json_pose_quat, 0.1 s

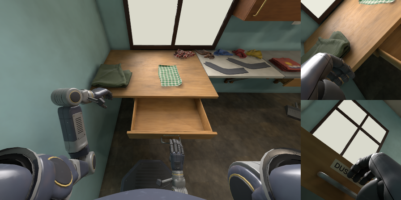R 277 -132 673, 92 0 -39, 39 0 92, 47, tips 15 16 124, 21 78 125, 4 77 125, -12 78 121, -28 80 109. L 461 253 871, 8 -2 -100, -96 26 -9, 45, tips 15 -17 124, 21 -77 126, 4 -77 125, -12 -76 122, -28 -80 109. Base. Head 0 52. Camera 107 1 1347, 62 0 -79, 0 -100 0
{"right": {"position": [0.277, -0.132, 0.673], "rotation": [0.390, 0.589, 0.592, 0.389], "gripper": 0.047, "thumb": [0.015, 0.016, 0.124], "index": [0.021, 0.078, 0.125], "middle": [0.004, 0.077, 0.125], "ring": [-0.012, 0.078, 0.121], "little": [-0.028, 0.080, 0.109]}, "left": {"position": [0.461, 0.253, 0.871], "rotation": [0.026, -0.609, 0.792, -0.034], "gripper": 0.045, "thumb": [0.015, -0.017, 0.124], "index": [0.021, -0.077, 0.126], "middle": [0.004, -0.077, 0.125], "ring": [-0.012, -0.076, 0.122], "little": [-0.028, -0.080, 0.109]}, "base": [0.000, 0.000, 0.000], "head": [0.001, 0.906]}

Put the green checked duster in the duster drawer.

{"right": {"position": [0.263, -0.132, 0.680], "rotation": [0.384, 0.592, 0.595, 0.384], "middle": [0.004, 0.078, 0.125], "ring": [-0.012, 0.079, 0.121], "little": [-0.028, 0.081, 0.109]}, "left": {"gripper": 0.047, "thumb": [0.015, -0.016, 0.124], "index": [0.021, -0.078, 0.126], "middle": [0.004, -0.078, 0.125], "ring": [-0.012, -0.079, 0.122]}}
